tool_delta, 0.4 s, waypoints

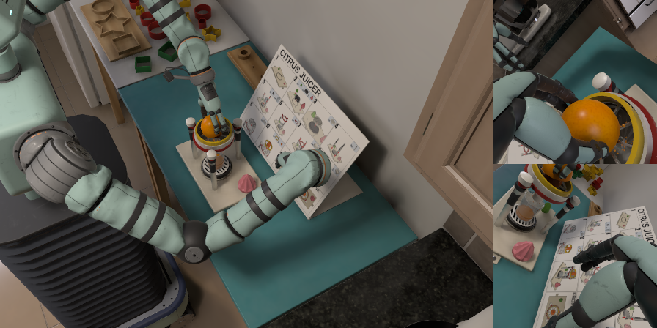R 86 965 658, 0 100 0, -21 0 98, 81, tips 12 -8 104, 18 86 105, 3 86 105. L -98 979 854, 1 100 0, -53 0 85, 49, tips 18 -9 104, 18 -71 105, 3 -71 104. Base. Camera 1999, -1 81 59, 100 1 0

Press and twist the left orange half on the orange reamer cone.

R499499501t500500500i500500500m500500500 L498499505500500431485t499466491i499522496m501511499 B500500500
